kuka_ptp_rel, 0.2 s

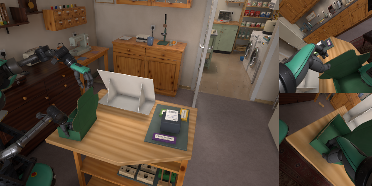R joints 53 33 -39 100 67 -87 -35, 507 -99 37, 6 -15 -99, 21 97 -14, 4, tips 15 41 123, 22 61 124, 6 59 124, -10 44 55, -22 42 51. L joints 116 30 -86 86 78 -62 44, 615 4 298, 16 -17 -97, -92 33 -21, 26, tips 14 -26 125, 24 -67 126, 7 -67 125, -10 -40 67, -21 -39 60. Torso joints 231. Base. Camera 801 -951 791, 11 86 -49, 99 -11 3

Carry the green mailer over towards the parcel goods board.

R: GRIP(0.3)
L: GRIP(26.4)
